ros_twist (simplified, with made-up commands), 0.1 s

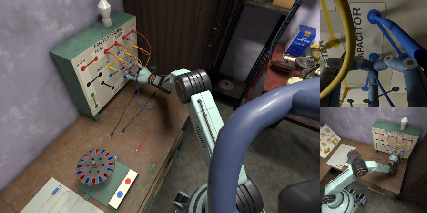R 649 -406 195, 100 0 1, 1 50 -87, 2, tips 0 -9 130, 8 4 131, -8 5 130. Base. Camera 140 236 852, 26 -58 -77, -88 -46 5

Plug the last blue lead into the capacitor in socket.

twist: {linear: {x: 0.016, y: 0.001, z: -0.001}, angular: {x: 0.00, y: 0.00, z: 0.00}}
gripper: {position: 0.018}
thumb: {thumb_x: 0.000, thumb_y: 0.000, thumb_z: 0.000}
index: {index_x: 0.000, index_y: 0.000, index_z: 0.000}
middle: {middle_x: 0.000, middle_y: 0.000, middle_z: 0.000}
cmd_vel: {linear: {x: 0.000, y: 0.000}, angular: {z: 0.00}}
